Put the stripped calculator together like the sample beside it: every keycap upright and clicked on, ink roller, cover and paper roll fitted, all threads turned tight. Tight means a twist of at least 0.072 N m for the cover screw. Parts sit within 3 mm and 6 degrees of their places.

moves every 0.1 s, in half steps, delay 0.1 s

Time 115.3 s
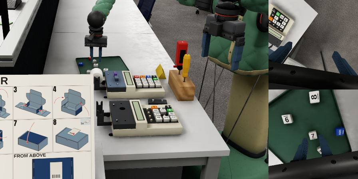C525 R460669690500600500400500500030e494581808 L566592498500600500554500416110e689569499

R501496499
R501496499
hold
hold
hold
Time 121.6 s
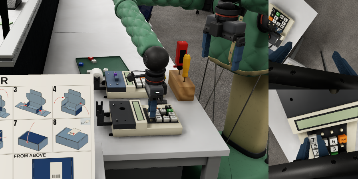C525 R524663541500600500486500599021e495573660 L567592498500600500554500416110e689569499

R500516503
R500516503
R500518503
R500514503
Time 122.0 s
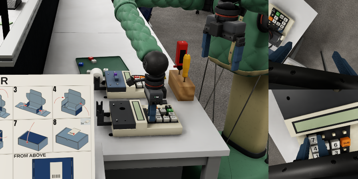C525 R524666541500600500486500599021e495575660 L567592498500600500554500416110e689569499

hold
hold
R500506503
R500498503500500500510
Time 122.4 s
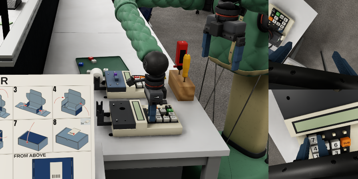C525 R524666541500600500486500599021e495576659 L567592498500600500554500416110e689569499

R500498503500500500509
hold
hold
R501488504
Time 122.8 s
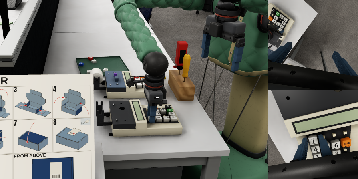C525 R524667540500600500486500599030e495576659 L566592497500600500554500416110e689569499

R500466506
R495442511
R482428536500502500500
R468426561500504500500
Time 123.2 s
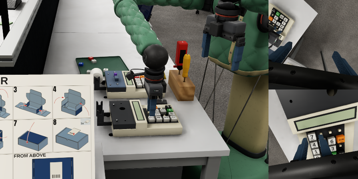C525 R523659542500600500486500599030e494572661 L567592497500600500554500416110e689569499

R453444583500506500500
R448466594e462482580
R446486598500504500500e463492581
R446494598500504500500e466496584
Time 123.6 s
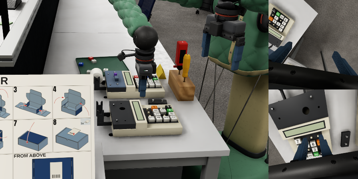C525 R514649560500600500490500599030e486564678 L567592498500600500554500416110e689569499

R444498601501504499500
R445496603501504499500
R445496600500504500500
R446498598500504500500
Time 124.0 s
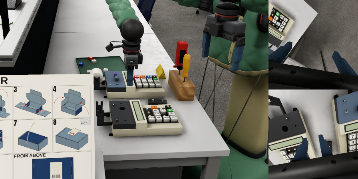C525 R502649581500600499493501600030e479562700 L567592498500600500554500416110e689569499

R445498600501504501500e483504587
R445498600503504500500e487502585
R444496601501504499500e489508592
R445498603500504500500e493508593
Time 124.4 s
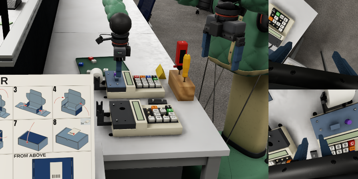C525 R490649602500600500496500600030e475561721 L567592498500600500554500416110e689569499

R448498600500504500500
R444496601500506500500
R444496599
R445498600501504501500e507512585
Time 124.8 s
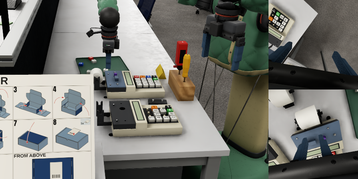C525 R478649623500600499499501600030e475562744 L567592498500600500554500416110e689569499

R448500600503504500500e510512579
R445498603501504499500e514512583
R445496600500504500500e517514583
R444496601500504500500e520516583
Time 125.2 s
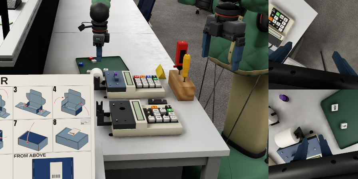C525 R468649642500600500502500600030e478564765 L567592498500600500554500416110e689569499

R445498600500504500500e521516576
R445500600500504500500
R444500601501504501500
R446504598501504501500
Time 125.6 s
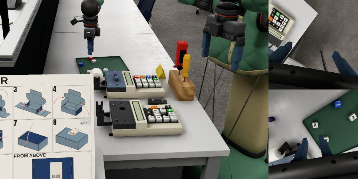C525 R455649666500600500505500600030e484567785 L567592498500600500554500416110e689569499

R448518597500506500500e524520556
R451536591
R459560574500504500500
R471576553501504501500
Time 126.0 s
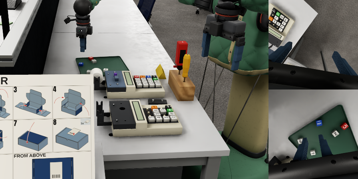C525 R445653684500600500508500600030e490572800 L567592498500600500554500416110e689569499

R485570530501504501500
R496550510e490514485
R500526503e491504486
Re493500487
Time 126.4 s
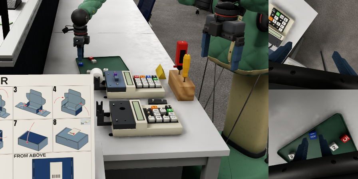C525 R441669691500600500510500599030e491578802 L566592498500600500554500416110e689569499

hold
hold
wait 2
R503498500
R504498499
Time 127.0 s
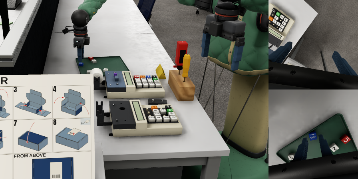C525 R441669691500600500510500599030e491578802 L566592498500600500554500416110e689569499

hold
hold
hold
R501510501
R501520501
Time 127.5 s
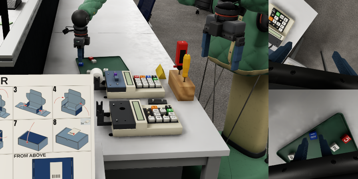C525 R441669691500600500510500599030e491578802 L566592498500600500554500416110e689569499

R501522501
R500516500
R500508500
R501500501500500500470
